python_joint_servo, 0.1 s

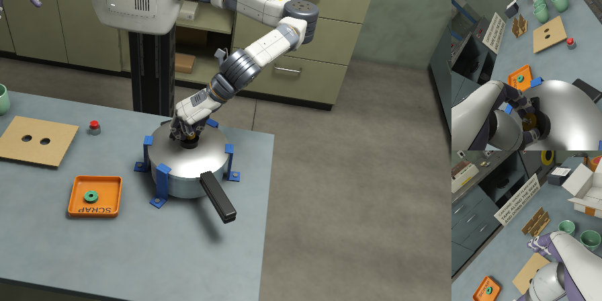R joints 108 57 -66 131 -104 99 -26, 482 -176 1155, 57 59 -58, 50 -80 -33, 96, tips 15 -12 123, 21 106 124, 4 106 125, -13 107 122, -28 104 102. L joints 98 60 -93 87 119 -66 -44, 578 279 955, 0 0 -100, -39 92 0, 22, tips 16 -28 124, 24 -65 125, 6 -65 125, -10 -42 56, -22 -41 51. Torso joints 598. Camera 1412 413 1777, -69 -3 -72, -14 99 9
right.servo_j([1.883, 0.994, -1.160, 2.294, -1.824, 1.731, -0.447])
right.gripper.move(0.096)
right.move_thumb(0.015, -0.012, 0.123)
right.move_index(0.021, 0.106, 0.124)
right.move_middle(0.004, 0.106, 0.125)
right.move_ring(-0.013, 0.107, 0.122)
right.move_little(-0.028, 0.104, 0.102)
left.servo_j([1.712, 1.039, -1.620, 1.513, 2.068, -1.156, -0.768])
left.gripper.move(0.022)
left.move_thumb(0.016, -0.028, 0.124)
left.move_index(0.024, -0.065, 0.125)
left.move_middle(0.006, -0.065, 0.125)
left.move_ring(-0.010, -0.042, 0.056)
left.move_little(-0.022, -0.041, 0.051)
torso.move(0.598)

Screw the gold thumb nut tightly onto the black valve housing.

right.servo_j([1.882, 0.995, -1.160, 2.294, -1.824, 1.730, -0.448])
left.servo_j([1.652, 0.911, -1.544, 1.290, 2.200, -1.443, -1.231])
left.gripper.move(0.007)
left.move_thumb(0.017, -0.046, 0.119)
left.move_index(0.022, -0.056, 0.123)
left.move_middle(0.006, -0.059, 0.123)
left.move_ring(-0.010, -0.043, 0.056)
left.move_little(-0.021, -0.041, 0.051)
